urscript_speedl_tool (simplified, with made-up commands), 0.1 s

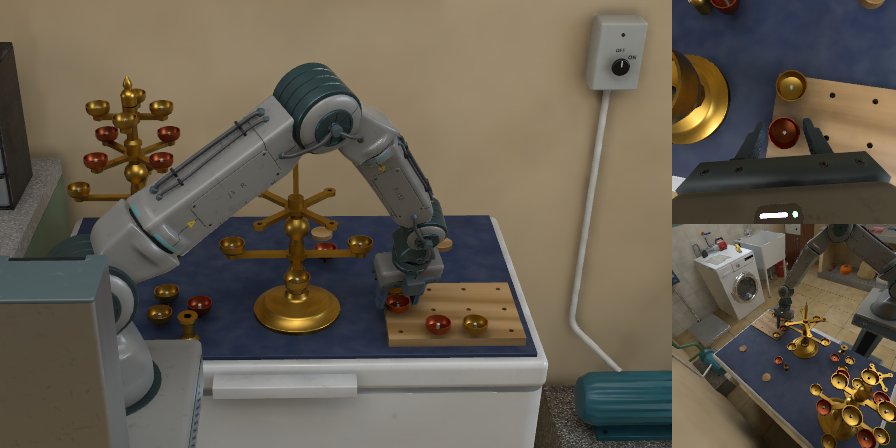R 121 972 1468, -12 91 39, 96 1 27, 54. Base. Camera 1019, 1 49 87, 100 -1 0

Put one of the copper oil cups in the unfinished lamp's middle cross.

speedl(in_tool([0.000, -0.003, -0.009, 0.00, 0.00, 0.00]), a=5)
rq_move(223)
set_base([0.000, 0.000, 0.00])
